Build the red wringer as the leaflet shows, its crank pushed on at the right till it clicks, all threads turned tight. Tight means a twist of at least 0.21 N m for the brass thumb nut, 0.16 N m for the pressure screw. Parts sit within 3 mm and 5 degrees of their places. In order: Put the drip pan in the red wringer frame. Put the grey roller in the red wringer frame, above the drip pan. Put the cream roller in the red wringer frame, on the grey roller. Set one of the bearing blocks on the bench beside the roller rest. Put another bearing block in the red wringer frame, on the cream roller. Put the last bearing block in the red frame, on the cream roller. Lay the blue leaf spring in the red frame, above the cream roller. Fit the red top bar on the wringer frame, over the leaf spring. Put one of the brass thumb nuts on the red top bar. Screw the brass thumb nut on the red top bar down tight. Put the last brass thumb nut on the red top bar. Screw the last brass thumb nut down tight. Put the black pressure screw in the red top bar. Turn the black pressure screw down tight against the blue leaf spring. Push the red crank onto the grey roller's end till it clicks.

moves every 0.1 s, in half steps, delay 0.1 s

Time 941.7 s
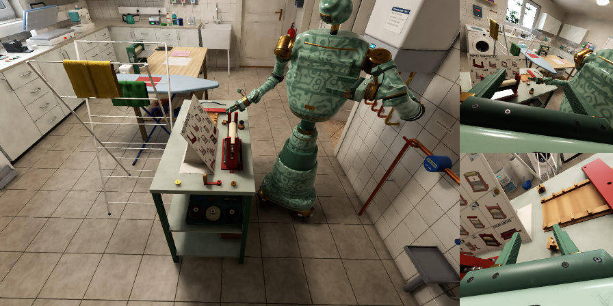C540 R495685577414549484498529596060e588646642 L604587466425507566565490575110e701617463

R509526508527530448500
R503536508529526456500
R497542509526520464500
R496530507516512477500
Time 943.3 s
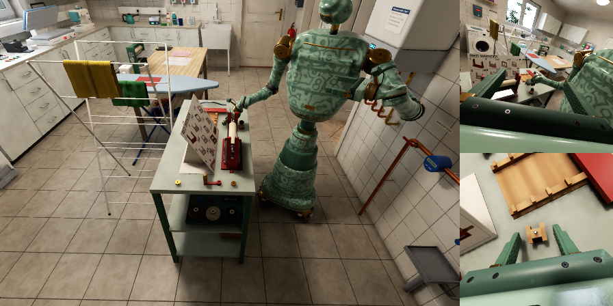C540 R492705580441579518529500596060e576659620 L604587466425507566565490575110e701616463

hold
R501500501500502500460
R501500501500502500460
R500500500500500500460
R500498500500500500490
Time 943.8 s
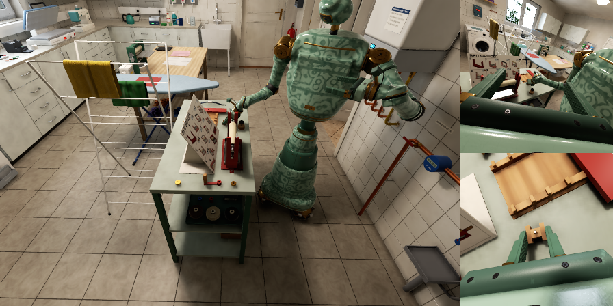C540 R492705580441579519530500595033e576660619 L604587466425507566565490575110e701616463

R500494500500500500490
R500470500499500501490
R497444497
R484426485500498500500
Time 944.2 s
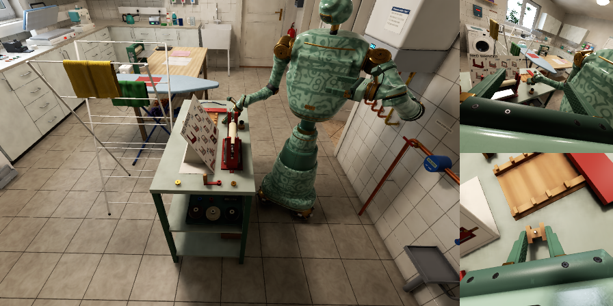C540 R492701580441578518530500595033e577660619 L604587466425507566565490575110e701617463

R470420465500498500500
R458418451499498501500
R453418444499496501500
R452416440497496500500
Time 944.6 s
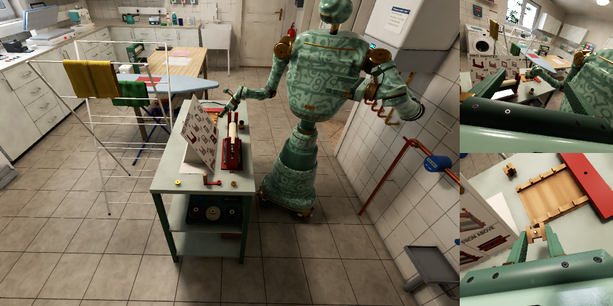C540 R485684572440578517528501596033e571662610 L604587466425507566565490575110e701617463

R455418437496496502500
R459424430497494503500
R464428422497492503500
R471436412497490503500
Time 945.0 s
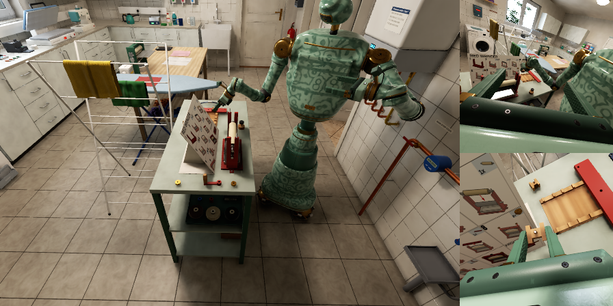C540 R475668558439578513524503597033e559661592 L604587466425507566565490575110e701617463

R480444406497488503500
R491456397497488503500
R499466394499486501500
R507472391500486500500
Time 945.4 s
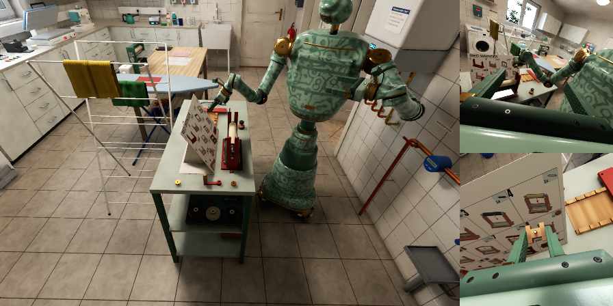C540 R471657537437578507517505598033e550656575 L604587466425507566565490575110e701617463

R515476392501486501500
R520476392503488500500
R524476393503490500500
R532474397501492499500
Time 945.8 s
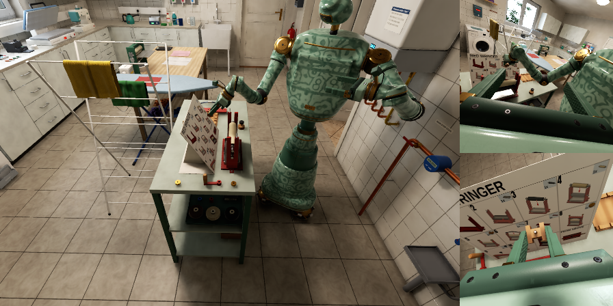C540 R474652514437578503508503600033e547649561 L604587466425507566565490575110e701617463

R540474403
R550472404500496500500
R559470410501496501500
R565470415
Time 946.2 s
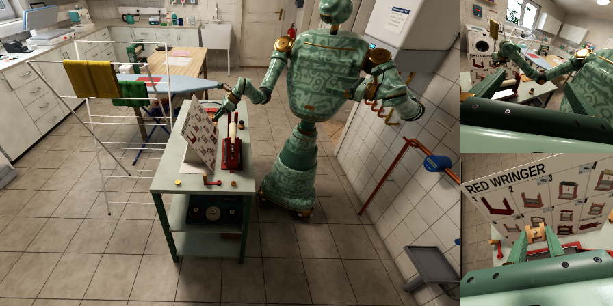C540 R482647492438578502504502600033e549641546 L604587466425507566565490575110e701616463

R569470419500498500500
R572472422501496499500
R572480428
R558498442
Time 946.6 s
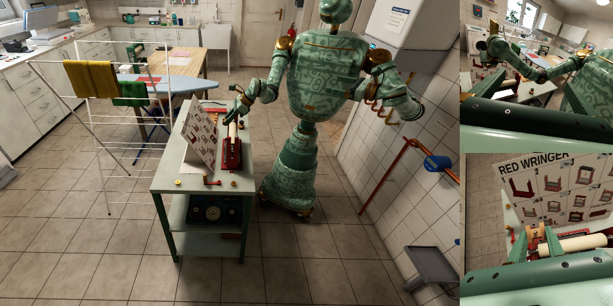C540 R497642475438579501502500600033e556632534 L604587466425507566565490575110e701616463

R540512461
R519512483
hold
hold
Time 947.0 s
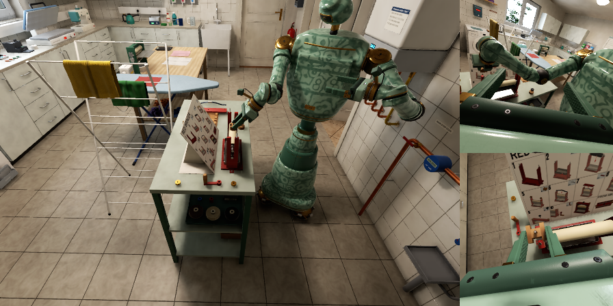C540 R504643467438579501502500600033e561627529 L604587465425507566565490575110e701617463

hold
hold
R500512500
R500524500499500499500
R500536500
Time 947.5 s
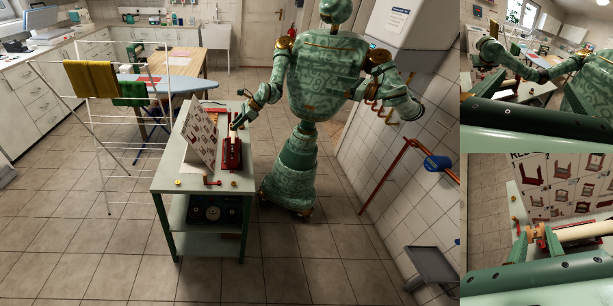C540 R504644467439579501502500600033e560627529 L604587465425507566565490575110e701616463

R500540500497500497500
R500536500
R500530500
R501530501
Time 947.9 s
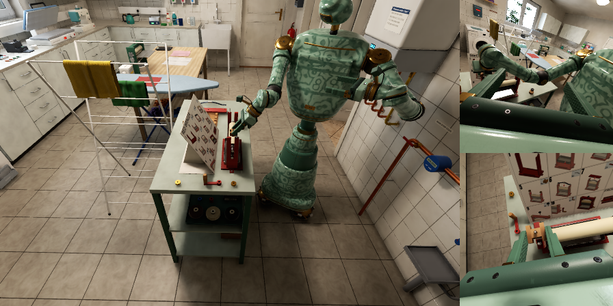C540 R504652467440580500502502600033e560630531 L604587465425507566565490575110e701617463

R501534501
R500546500
R500556500
R501556499
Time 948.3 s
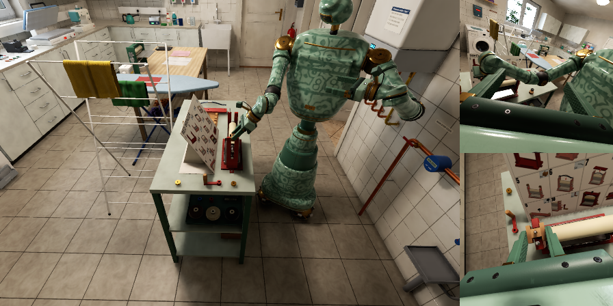C540 R504660467440580500503502600033e559632533 L604587466425507566565490575110e701616463

R501546499
R501530499500500500500
R501516499
hold
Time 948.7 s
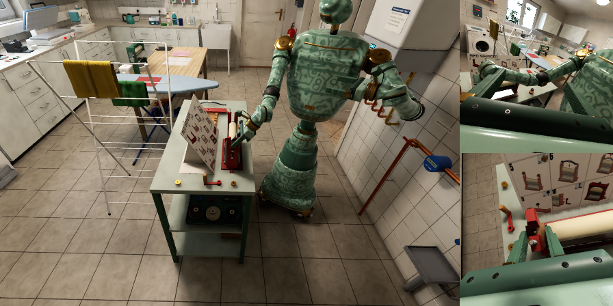C540 R504670467440580501503501600033e559634535 L604587466425507566565490575110e701616463

hold
hold
R500498500499500499528
hold
hold
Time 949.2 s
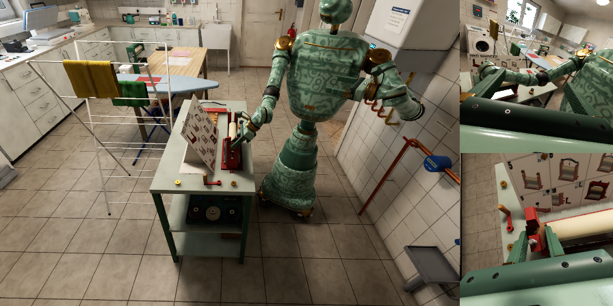C540 R504671467440580501503501600037e559634535 L604587466425507566565490575110e701616463

R500500500
R507484501
R518452501
R516428504
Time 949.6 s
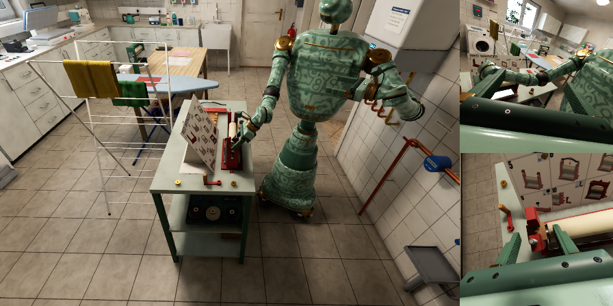C540 R504670467440580500503502600061e559634534 L604587465425507566565490575110e701617463

R497416511
R474424527500498503500
R457440548
R449464570500496503500
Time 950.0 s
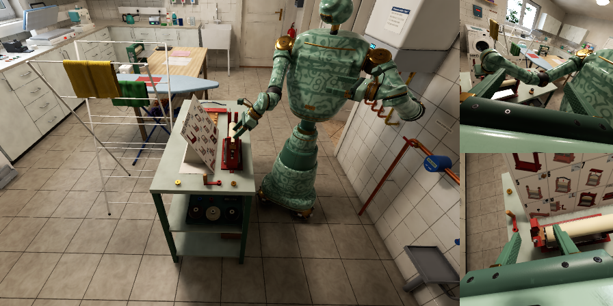C540 R504654469439579499502502600061e561633533 L604587465425507566565490575110e701616463

R447480587499494504500
R446494597497494506500e470556569
R446502603497494506500
R447506604497494506500
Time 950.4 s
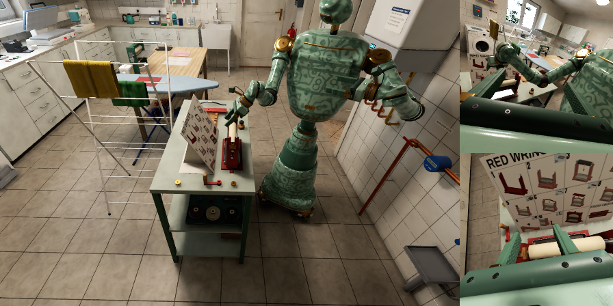C540 R493648487437577496498504600061e556642544 L604587465425507566565490575110e701617463

R449510606499496504500
R450510604499496504500
R451510603499496504500
R451512606499496504500
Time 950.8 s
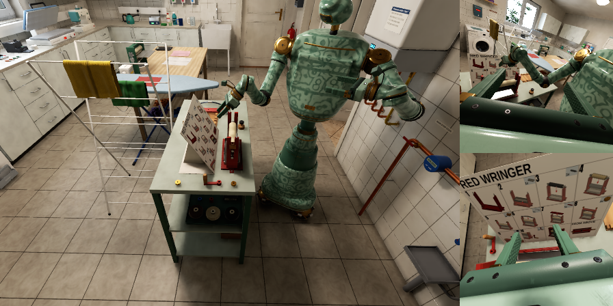C540 R483649509434575491493505600061e551652561 L604587466425507566565490575110e701617463

R453514607499496504500
R456514607502498504500
R456514607502498504500
R457516608500498503500
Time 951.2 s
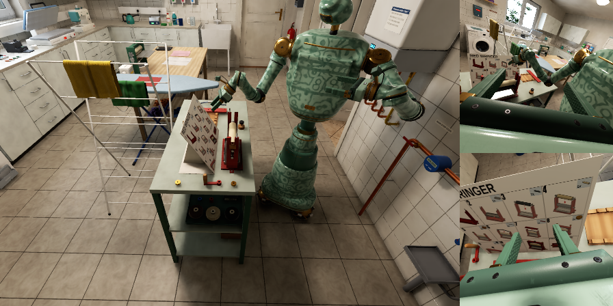C540 R473652532432572489490505599061e547656582 L604587466425507566565490575110e701617463

R459516607500498503500
R460518608
R460520608500500503500e511488596
R457526606500500503500e516486587
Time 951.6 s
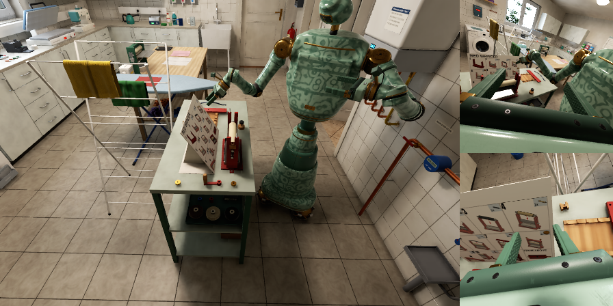C540 R465655555430571488488505599061e546656604 L604587466425507566565490575110e701617463

R451534600502498504500e515482580
R444548585502498504500e508482563
R436562564502498504500e500484541
R430574536503498506500e488488513
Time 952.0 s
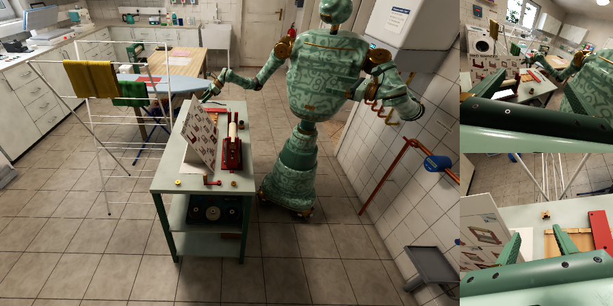C540 R455662575428569487486504599061e549652621 L604587466425507566565490575110e701617463

R429584507503498506500
R430588486503498506500
R432590476503500506500
R440584476503500506500e462496444
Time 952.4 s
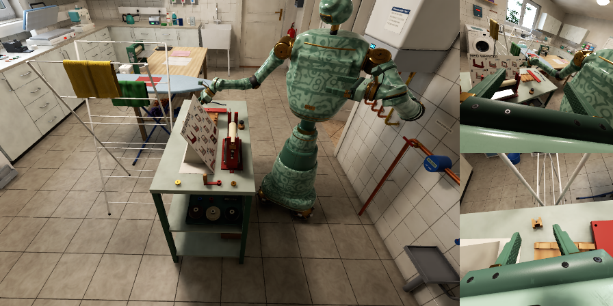C540 R439679580426566487484502599061e543649621 L604587466425507566565490575110e701617463

R451574478e466496446
R470554485e474496461
R487524490e485496481
Re497498494
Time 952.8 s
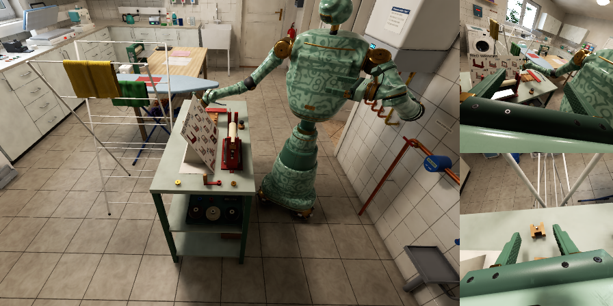C540 R428694577425565488485501599061e535648611 L604587466425507566565490575110e701617463

hold
hold
hold
hold
R500502497
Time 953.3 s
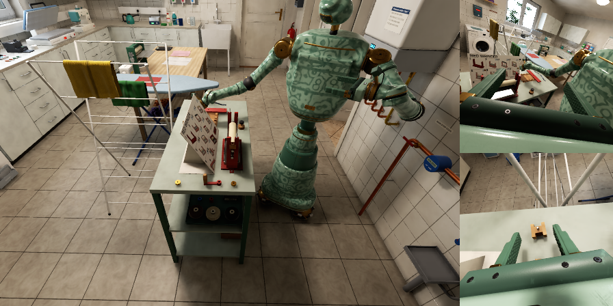C540 R428695576425565488485500599061e535648610 L604587466425507566565490575110e701617463

hold
hold
hold
R494510503
